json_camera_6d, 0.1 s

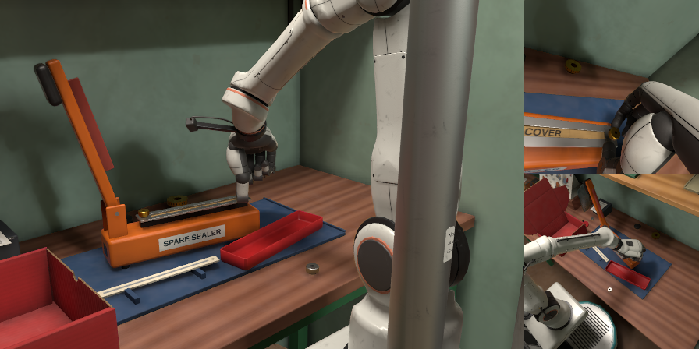R -44 53 1182, 1 94 33, -2 -33 94, 13, tips 24 43 155, 24 93 157, 9 61 106, -14 57 94, -30 55 85. Camera 507, -1 -95 -30
{"arm": {"position": [-0.044, 0.053, 1.182], "rotation": [-1.000, 0.021, -0.016, -0.022, -0.334, 0.942], "gripper": 0.013, "thumb": [0.024, 0.043, 0.155], "index": [0.024, 0.093, 0.157], "middle": [0.009, 0.061, 0.106], "ring": [-0.014, 0.057, 0.094], "little": [-0.030, 0.055, 0.085]}}

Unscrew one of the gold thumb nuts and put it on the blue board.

{"arm": {"position": [-0.044, 0.053, 1.185], "rotation": [-1.000, 0.022, -0.017, -0.023, -0.334, 0.942], "gripper": 0.009, "thumb": [0.024, 0.047, 0.155], "index": [0.024, 0.091, 0.156], "middle": [0.009, 0.062, 0.105], "ring": [-0.014, 0.057, 0.093], "little": [-0.030, 0.055, 0.084]}}
